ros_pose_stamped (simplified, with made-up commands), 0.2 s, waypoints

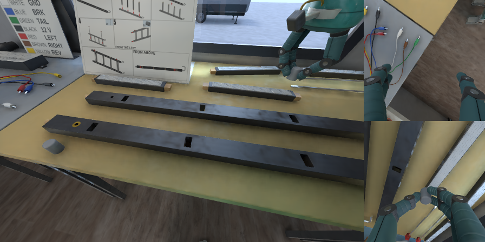R 392 -368 103, -1 -20 -98, 100 9 -3, 12, tips 0 -15 145, 12 14 146, -12 16 147. L 428 478 162, 21 7 -98, -97 -9 -21, 126, tips 0 75 145, 12 -74 147, -12 -74 147. Base. Head -15 48. Camera 184 -20 241, 65 -17 -74, -26 -97 0
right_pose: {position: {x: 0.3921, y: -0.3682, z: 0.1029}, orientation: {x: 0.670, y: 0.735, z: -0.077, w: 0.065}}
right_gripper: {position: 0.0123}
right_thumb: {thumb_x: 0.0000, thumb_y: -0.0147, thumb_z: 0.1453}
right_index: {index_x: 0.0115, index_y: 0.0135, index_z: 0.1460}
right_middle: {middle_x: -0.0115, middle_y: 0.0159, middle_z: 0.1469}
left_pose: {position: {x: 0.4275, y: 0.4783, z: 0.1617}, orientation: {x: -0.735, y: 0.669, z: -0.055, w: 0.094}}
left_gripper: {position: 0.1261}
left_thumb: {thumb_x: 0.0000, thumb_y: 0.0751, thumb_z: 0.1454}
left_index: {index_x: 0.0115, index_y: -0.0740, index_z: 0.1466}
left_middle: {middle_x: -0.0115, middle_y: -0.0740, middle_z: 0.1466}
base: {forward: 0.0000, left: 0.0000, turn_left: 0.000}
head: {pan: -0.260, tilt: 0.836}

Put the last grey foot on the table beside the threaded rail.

right_pose: {position: {x: 0.3962, y: -0.3152, z: 0.1049}, orientation: {x: 0.618, y: 0.781, z: -0.064, w: 0.067}}
right_gripper: {position: 0.0000}
right_thumb: {thumb_x: 0.0000, thumb_y: -0.0019, thumb_z: 0.1403}
right_index: {index_x: 0.0115, index_y: 0.0055, index_z: 0.1431}
right_middle: {middle_x: -0.0115, middle_y: 0.0037, middle_z: 0.1427}
left_pose: {position: {x: 0.4274, y: 0.4785, z: 0.1618}, orientation: {x: -0.735, y: 0.669, z: -0.055, w: 0.094}}
left_index: {index_x: 0.0115, index_y: -0.0741, index_z: 0.1465}
left_middle: {middle_x: -0.0115, middle_y: -0.0741, middle_z: 0.1465}
